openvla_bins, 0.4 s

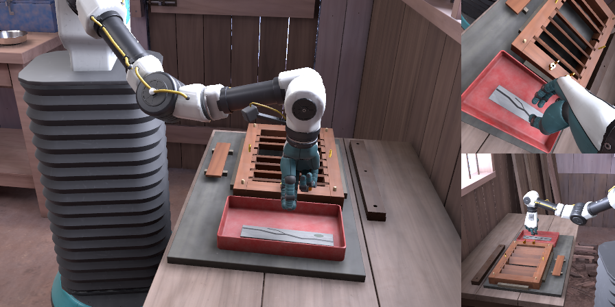R 119 102 924, -7 100 -4, 12 5 99, 20, tips 15 29 124, 23 64 125, 7 65 125, -10 40 66, -21 39 59. Base. Camera 603, 1 -89 -46

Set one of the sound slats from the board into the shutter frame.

128 117 124 128 129 129 120 128 116 128 128 139 128 128 139 128 128 128 128 128 128 128 128 128 128
